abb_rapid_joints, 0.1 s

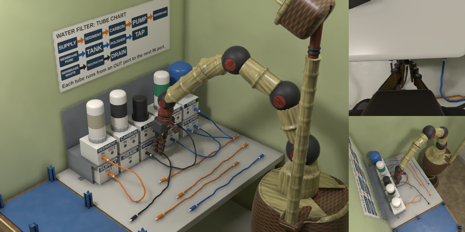R joints -3 25 30 81 -2 35 13, 700 25 52, 16 -2 -99, -14 -99 0, 12. Torso joints 224. Camera -545 1661 1418, 50 -70 -50, -81 -58 0
MoveAbsJ [-2.7,24.8,29.6,80.9,-2.5,35.2,12.8], vmax, fine, tool0;
g_MoveTo 12.1;
Set_torso [223.7];

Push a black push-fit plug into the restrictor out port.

MoveAbsJ [-2.6,25.8,29.2,79.6,-2.8,35.3,12.9], vmax, fine, tool0;
g_MoveTo 0.2;
